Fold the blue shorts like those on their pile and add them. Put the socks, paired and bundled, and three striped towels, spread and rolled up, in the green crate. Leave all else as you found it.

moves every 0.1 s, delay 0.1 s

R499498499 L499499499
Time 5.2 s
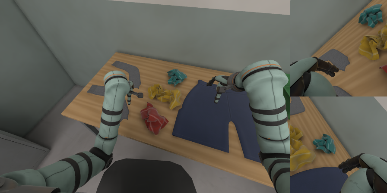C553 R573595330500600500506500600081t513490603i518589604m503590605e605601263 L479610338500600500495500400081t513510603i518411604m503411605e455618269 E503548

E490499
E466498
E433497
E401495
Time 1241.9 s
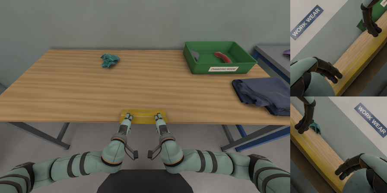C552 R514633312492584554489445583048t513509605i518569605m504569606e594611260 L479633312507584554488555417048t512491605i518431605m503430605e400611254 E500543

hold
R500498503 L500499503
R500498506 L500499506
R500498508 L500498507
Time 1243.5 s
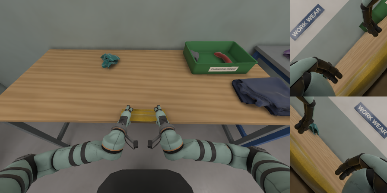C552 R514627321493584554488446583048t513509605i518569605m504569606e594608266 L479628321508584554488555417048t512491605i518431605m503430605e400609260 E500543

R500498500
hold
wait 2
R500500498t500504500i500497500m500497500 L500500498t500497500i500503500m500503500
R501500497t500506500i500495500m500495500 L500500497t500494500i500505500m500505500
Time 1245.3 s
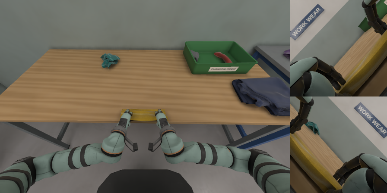C552 R515629319492584554488445583014t513525605i518552605m504550606e595608264 L479630319508584554488555417015t513476605i518449606m503448606e400610258 E500543

R500500497t500506500i500495500m500494500 L499500497t500494500i500506500m500506500
R500500497t500506500i500494500m500494500 L499500497t500494500i500506500m500506500
Rt500507499i500494500m500493499 Lt500494500i500507499m500506500
Ri500493499m500493498 Lt500492499i500508498m500507499
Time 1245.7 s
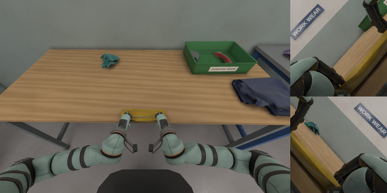C552 R515630318492584554488445583005t513529606i518548606m504545607e595609263 L478630318508584554488555417004t513471605i518454606m503454606e399610257 E500543

Rt500504499i500491498m500496498 L500499499t500493499i500505498
R500499499t500508498i500494498m500494497 Lt501487496i499507497m501506497
Rt500515495i499491496m501493496 Lt501481494i498511496m501507496
Rt501521493i498489496m501491496 Lt502476491i498513494m501509495
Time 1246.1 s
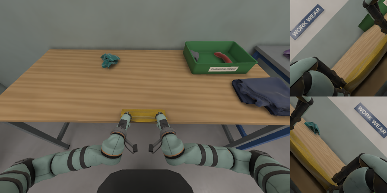C552 R515630318492584554488445583003t513528606i518544606m503544607e595609263 L478630318508584554488555417002t513472606i518458605m503457607e399610257 E500543

Rt501522492i498489495m501490495 Li498512495
Lt502477492
hold
hold
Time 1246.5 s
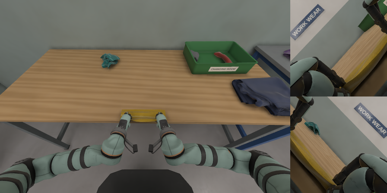C552 R515630317492584554488445583002t513529606i516543606m503543607e595609263 L479630318508584554488555417001t513471606i519458605m502457607e399610257 E500543

hold
R501496498497500500500 L499496498497500500500
R501493497493500499500 L499493497493500501500e501499504
R501490499489500498500 L499491499489499502500e504499508
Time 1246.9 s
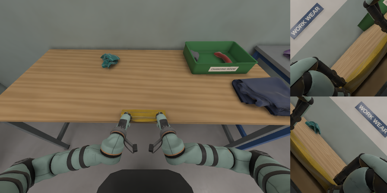C552 R515629317492586551488448585002t513529606i515544606m503543607e595609263 L478629317508586551488552415000t514471606i520458605m501457606e399610257 E500543

R501488501486501498500 L500489501486499502500
R500489503485501498500e491499510 L500490503484500502500
R500491505485500498500 L500491505484500502500
R501492506484500498500 L500492506484500502500
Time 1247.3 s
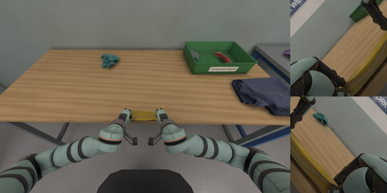C552 R515626317495594535488465593001t513530606i515544606m503543607e592609266 L478627317505594535488535407000t514471606i520458605m502457606e403610261 E500543

R500493507484500498500 L500493507484500502500
R500494508484500498500 L500494508485500502500e514498517
R501495509484500498500 L499495509485501503500
R500496510485500498500 L500496509484501502500
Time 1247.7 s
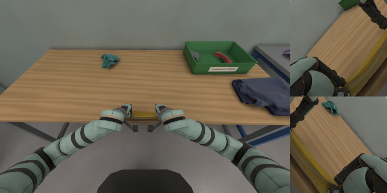C552 R515624320498600508486492599001t513530606i515543605m503542607e586609270 L478624320502600508486509401000t514471606i520458605m502457606e409610267 E500543

R500497510485500498500e488492517 L500497509484500502500
R501498509484500499500 L499498510485499501500
R501498510484500500500 L500499510485499500500
R501499511484501500500 L500499510484500500500
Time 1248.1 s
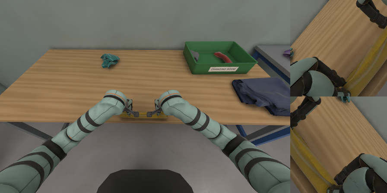C552 R515624324500599484486516598001t514530606i515543605m503542606e581606277 L478624324501599484486484402000t514471606i520458605m502457606e415608274 E500543

R501499510485501499500 L499499510484500501500
R500499510485500499500 L499500510485499501500
R501500510484500500500 L499500510485499500500
R501501510484501500500 L499501511484500500500
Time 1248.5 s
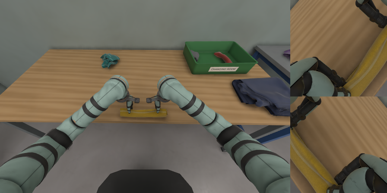C552 R515624328501592461487539591001t514530606i515543605m503542606e576601284 L478624328500592461487461409000t514471606i520458605m502457606e419603281 E500543

R501501510485501500500 L500501511484500500500
R501502510485501500500 L500502510485499500500
R501503510485500500500 L499503509485499500500
R501504510485500500500e482490512 L499504509485500500500e516489513
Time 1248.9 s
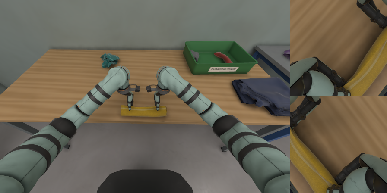C552 R515625332500580440487560579001t514529606i515543605m503542606e572595290 L478625332500579439487440421000t514471606i520458605m502457606e423596289 E500543

R501504509485500500500 L499504509486500500500
R501504507488500500500 L499504507489500500500
R500502504493500500500 L499503504492500500500
R501500501497501500500
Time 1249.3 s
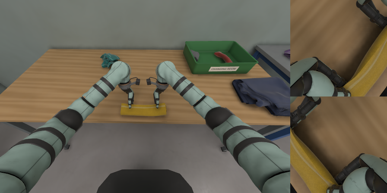C552 R515627335500566425486575565000t514529606i515543605m503542606e565590295 L478627335500566425486425435000t514471606i520458605m502457606e430591294 E500543

R501499499
hold
hold
hold
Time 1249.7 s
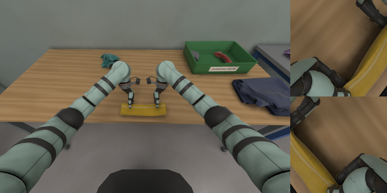C552 R515627335499564424487576564000t514529606i515543605m503542606e564589296 L478627335500564423486424436000t514471606i520458605m502457606e431590295 E500543

hold
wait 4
R501496498504500500500 L499496499504500500500
R501493498508500500500 L499493499508500500500
R501489498512500500500 L500489497512500501500
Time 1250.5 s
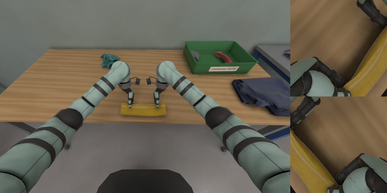C552 R515627335499566425487574566000t514529606i515543605m503542606e565590295 L478627335500566425486426434000t514471606i520458605m502457606e430591294 E500543

R500486498516500500500 L500486497515500501500
R501485497517500499500 L499485498517499500500e491508492
R501484497516500499500 L499484499517500500500e493508492
R500483498516500500500e506507494 L499483499516500501500e494506494
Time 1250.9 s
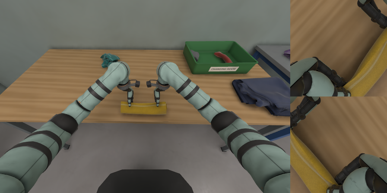C552 R515622335500583444487555582001t514529606i515543605m503542606e571592293 L478622336501583444487445418000t514471606i520458605m502457606e425594291 E500543

R500482499517499500500 L500482499516500501500
R501480500516499500500 L500480499516501500500
R501478500516500500500 L500478500516501500500
R500477501517500500500 L499477501516500500500
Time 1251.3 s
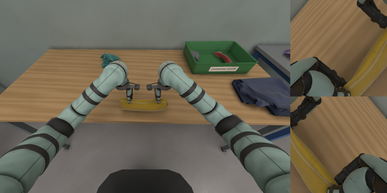C552 R515615336500593464487536592000t514530606i515543605m503542606e574594291 L478615336500593464487464408000t514471606i520458605m502457606e422596289 E500543

R500477501516499500500 L499477501517500500500
R501476501515499500500 L500477501516501500500
R501476502515500500500e501501499 L500476502515501500500e500501499
R501476504513500501500 L499476504513500500500
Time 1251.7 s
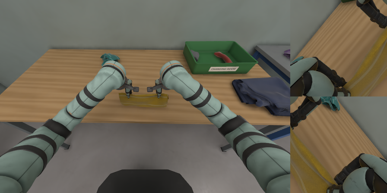C552 R515604338500600491486509599000t514530606i515543605m503542606e577594290 L478604339500600491486491401000t514471606i520458605m502457606e419596288 E500543

R501476505511500501500 L499476505511500499500
R501476507510500501500 L500476506510500499500
R500476507510500501500 L500476507509500499500
R500476507509500501500 L499476508509500499500
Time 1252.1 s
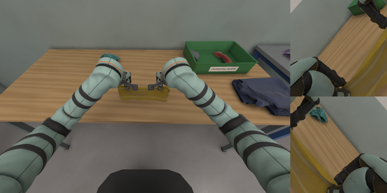C552 R515594342498600508486492599000t514530606i515543605m503542606e577593291 L478594342502600508486508401000t514471606i520458605m502457606e419595289 E500543

R500477507509500501500 L499477508509500499500
R500482506507500501500 L500482506507500500500
R501487504505500500500 L500487503505500500500
R501492501 L500493501
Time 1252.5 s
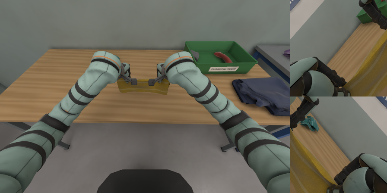C552 R515586345497598519486481597000t514530606i515544606m503542606e577590293 L478586346502598519487519403000t514471606i520458605m502457606e419592291 E500543

hold
hold
hold
hold
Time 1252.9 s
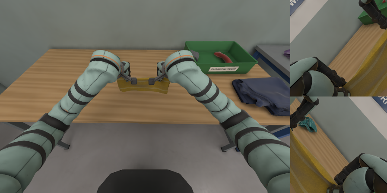C552 R515585346497598521486479597000t514530606i515544606m503542606e577589293 L478585346503598521487521403000t514471606i520458605m502457606e419591291 E500543

hold
hold
hold
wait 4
B501497500
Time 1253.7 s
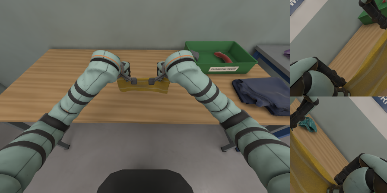C552 R515585346497598521486479597000t514530606i515544606m503542606e577589293 L478585346503598521487521403000t514471606i520458605m502457606e419591291 E500543

B503491500
B506483500
B509476499
B511469499
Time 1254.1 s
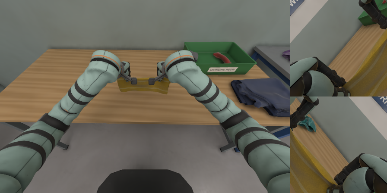C552 R515585346498598521486479597000t514530606i515544606m503542606e579589294 L479585346503598521487521403000t514471606i520458605m502457606e420591292 E500543

B514462499
B516456499
B518451499
B520447499
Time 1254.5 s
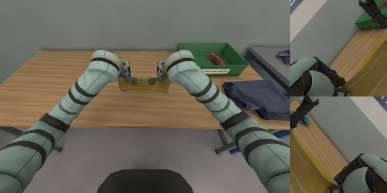C552 R515585346498598521486479597000t514530606i515544606m503542606e578589294 L479585346503598520487521403000t514471606i520458605m502457606e420591292 E500543

L501498499 B521442499
B522438499
B524436498
B524435498
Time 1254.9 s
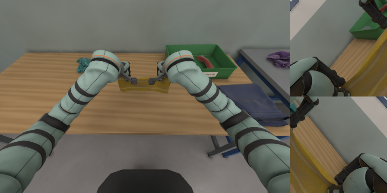C552 R515585346498598521486479597000t514530606i515544606m503542606e578589293 L479585346503598520487521403000t514471606i520458605m502457606e419591292 E500543

B524434499
B524435499
B524436498
B523438498
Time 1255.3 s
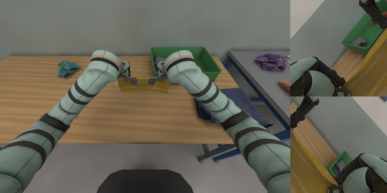C552 R515585346497598521486479597000t514530606i515544606m503542606e577589293 L478585346503598520487521403000t514471606i520458605m502457606e419591291 E500543

B522441499
B520444499
B519449499
B517454499
